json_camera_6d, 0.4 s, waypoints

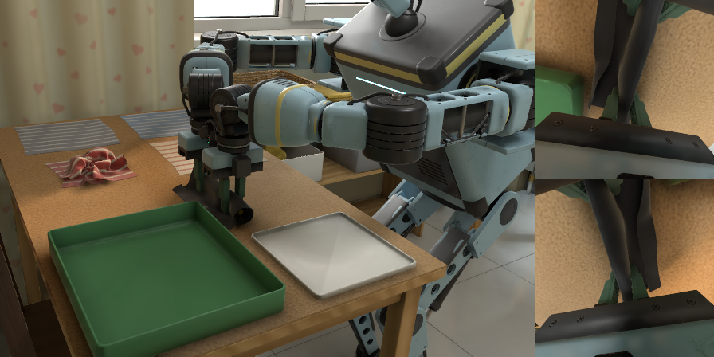R -133 13 1167, -4 92 39, -85 17 -49, 20. L -72 53 1078, -5 92 38, 85 -16 50, 20. Base. Camera 506, 5 -92 -40
{"right": {"position": [-0.133, 0.013, 1.167], "rotation": [0.519, 0.352, -0.779, -0.854, 0.174, -0.490], "gripper": 0.020}, "left": {"position": [-0.072, 0.053, 1.078], "rotation": [-0.521, -0.347, 0.780, 0.852, -0.162, 0.497], "gripper": 0.020}, "base": [0.000, 0.000, 0.000]}

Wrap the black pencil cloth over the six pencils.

{"right": {"position": [-0.130, 0.001, 1.164], "rotation": [0.520, 0.355, -0.777, -0.852, 0.146, -0.504], "gripper": 0.018}, "left": {"position": [-0.070, 0.043, 1.074], "rotation": [-0.520, -0.351, 0.779, 0.852, -0.146, 0.504], "gripper": 0.018}, "base": [0.000, 0.000, 0.000]}
